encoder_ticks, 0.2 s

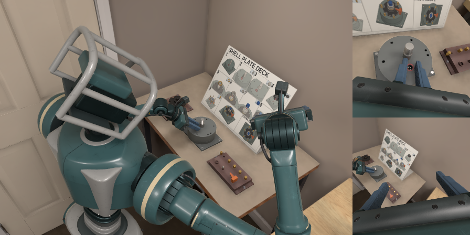R joints 31 81 35 123 -80 92 -5, 350 -359 505, 83 25 -49, 47 -80 38, 110. L joints 35 27 -48 101 -140 54 5, 539 32 75, 55 -54 -64, -70 -71 0, 18. Torso joints 447. Base. Camera -273 -513 1037, 57 46 -68, 63 -78 -1
2406,2975,2443,3453,1140,3099,1997,110,2446,2360,1505,3199,458,2662,2109,18,447,0,0,2048

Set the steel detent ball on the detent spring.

2406,2975,2443,3453,1140,3099,1997,110,2447,2362,1507,3204,460,2667,2111,24,447,0,0,2048
